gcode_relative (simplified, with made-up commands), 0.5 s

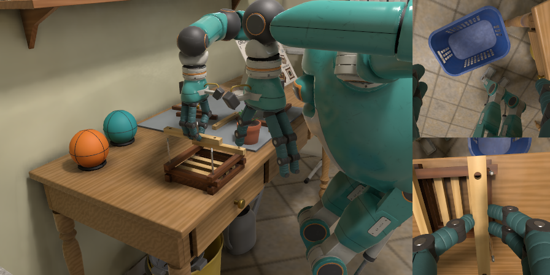R 459 166 156, 1 0 -100, 49 87 0, 12, tips 0 -15 145, 12 14 147, -12 14 147. L 310 424 219, 0 0 -100, 56 -83 0, 126, tips 0 75 145, 12 -74 147, -12 -74 147. Base. Camera 359 1049 514, 8 -92 -39, -100 -7 -5

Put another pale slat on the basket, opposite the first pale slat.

T1 G91 G1 X6.4 Y10.7 Z-0.4 A1.0 B-0.3 C-0.1 S0.0
